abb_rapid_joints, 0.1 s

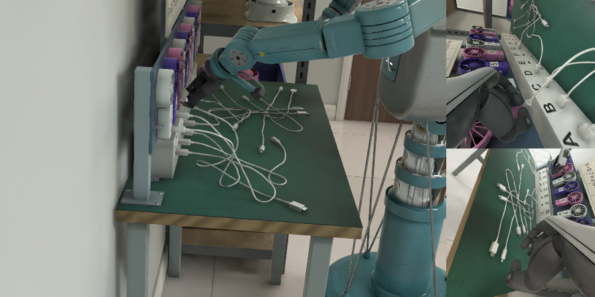R joints 87 99 -123 139 28 -23 2, 328 -325 101, 34 -20 -92, 51 86 0, 15, tips 18 26 106, 17 68 108, 7 43 74. L joints 78 57 -89 85 104 -24 -83, 618 280 134, 63 8 -77, -14 99 0, 0, tips 17 -35 108, 19 -56 107, 7 -45 62. Torso joints 293. Base. Camera 453 1626 605, 5 -92 -39, -99 -8 6
T_ROB_R: MoveAbsJ [87.4,99.5,-122.5,138.7,27.5,-22.6,2.5], vmax, fine, tool0;
T_ROB_R: g_MoveTo 14.8;
T_ROB_R: Set_thumb [17.6,25.8,106.5];
T_ROB_R: Set_index [17.1,67.9,107.7];
T_ROB_R: Set_middle [6.6,43.2,74.2];
T_ROB_L: MoveAbsJ [78.4,56.5,-89.4,85.1,104.5,-24.1,-83.5], vmax, fine, tool0;
T_ROB_L: g_MoveTo 0.3;
T_ROB_L: Set_thumb [17.1,-35.1,107.6];
T_ROB_L: Set_index [18.9,-55.5,107.1];
T_ROB_L: Set_middle [6.6,-45.5,62.2];
Set_torso [292.6];
Set_base [0.0,0.0,0.0];

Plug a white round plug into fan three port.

T_ROB_R: MoveAbsJ [87.4,99.4,-122.5,138.6,27.6,-22.5,2.5], vmax, fine, tool0;
T_ROB_R: g_MoveTo 15.1;
T_ROB_R: Set_thumb [17.9,25.3,106.2];
T_ROB_R: Set_index [17.1,67.9,107.6];
T_ROB_R: Set_middle [6.6,43.2,74.3];
T_ROB_L: MoveAbsJ [78.4,56.4,-89.3,85.0,104.5,-24.2,-83.6], vmax, fine, tool0;
T_ROB_L: g_MoveTo 0.0;
T_ROB_L: Set_thumb [20.2,-58.7,90.4];
T_ROB_L: Set_index [22.9,-36.9,93.9];
T_ROB_L: Set_middle [6.6,-45.4,62.3];
